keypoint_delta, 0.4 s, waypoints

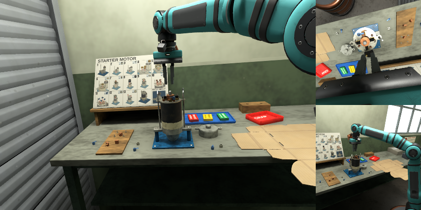R 36 124 769, -1 100 0, -100 -1 6, 14. Camera 385, -2 28 96, 100 8 0

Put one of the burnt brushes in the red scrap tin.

R502545502502501501502501501
